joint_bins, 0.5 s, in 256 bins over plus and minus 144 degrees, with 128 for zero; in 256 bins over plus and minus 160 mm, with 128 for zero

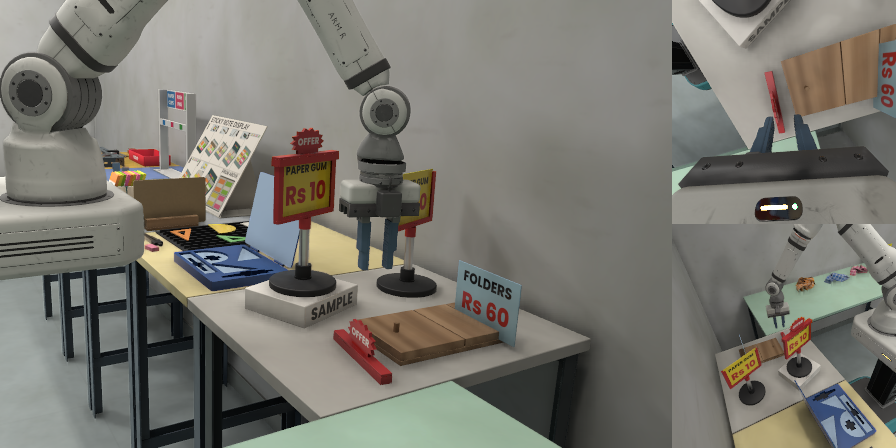R joints 40 38 110 0 32 65, 449 -322 151, 0 0 -100, 97 -25 0, 28. Torso joints 607. Base. Camera -110 -1063 423, 53 82 -23, 84 -54 4

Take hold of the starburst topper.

131 133 129 129 122 121 65 128 128 128 128
